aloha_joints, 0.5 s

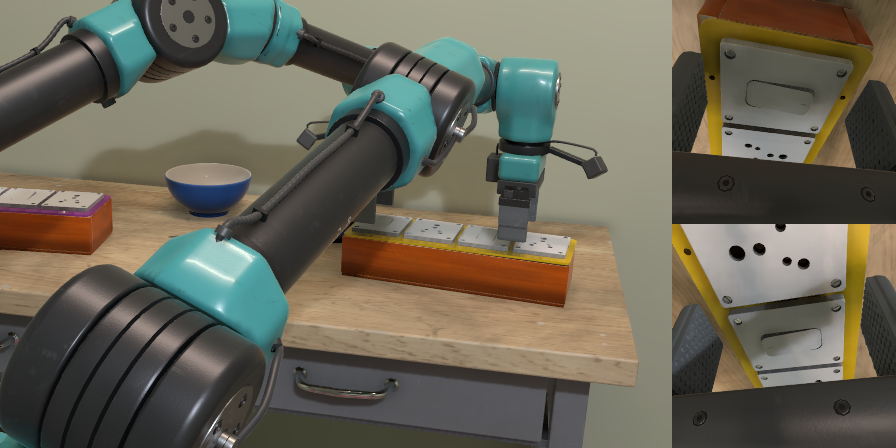R joints -9 74 31 -21 79 -88, 856 -166 99, 0 -1 -100, -98 -21 0, 92. L joints -18 69 48 -20 70 -51, 812 44 96, 0 0 -100, 98 22 0, 92. Camera -400 -595 506, 82 48 -31, 51 -86 3
[-0.305, 1.207, 0.846, -0.351, 1.218, -0.897, 0.98, -0.161, 1.293, 0.535, -0.359, 1.383, -1.544, 0.98]

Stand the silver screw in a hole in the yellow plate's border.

[-0.311, 1.194, 0.818, -0.345, 1.258, -0.916, 0.98, -0.152, 1.131, 0.750, -0.364, 1.332, -1.532, 0.98]
